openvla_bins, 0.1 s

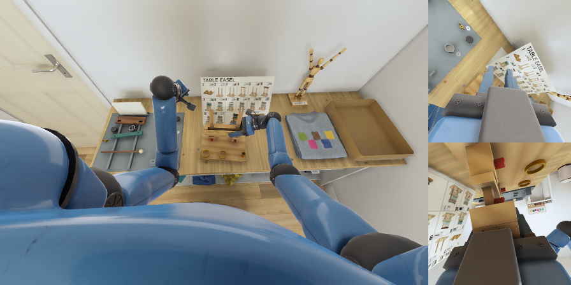R 96 -68 862, -86 20 47, -6 87 -49, 55. L -144 -213 708, 7 -19 98, 75 -64 -18, 27. Base. Camera 1593, 0 -48 -88

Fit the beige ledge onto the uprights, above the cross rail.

128 128 128 128 128 128 189 128 128 128 128 128 128 74 128 128 128
